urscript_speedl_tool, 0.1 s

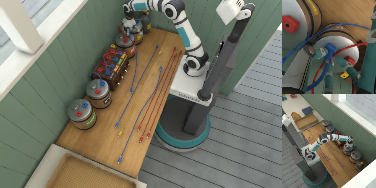R -104 1163 1301, -8 99 6, -65 0 -76, 28, tips 0 -18 147, 113 -36 129, 16 22 146, -12 16 147, -112 -36 129. Base. Camera 1395, 0 86 51, 100 0 0

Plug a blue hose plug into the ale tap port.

speedl(in_tool([0.000, 0.000, 0.000, 0.00, 0.00, 0.00]), a=5)
rq_move(222)
set_thumb([0.000, -0.012, -0.004])
set_index([0.000, 0.000, 0.000])
set_middle([-0.014, -0.010, 0.000])
set_ring([0.010, -0.015, 0.001])
set_little([0.000, 0.000, 0.000])
set_base([0.000, 0.000, 0.00])
